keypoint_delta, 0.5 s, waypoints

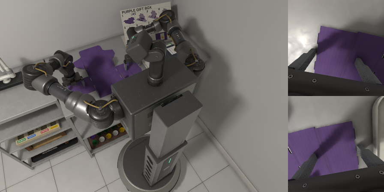R -59 1077 1029, -4 100 -2, 88 4 48, 104. L -445 1078 816, 1 100 1, 87 -2 48, 103. Base. Camera 1091, 2 82 57, 100 -3 0

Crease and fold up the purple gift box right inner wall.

R487487495513506505505496501 L502506501503501500494499496 B500500500
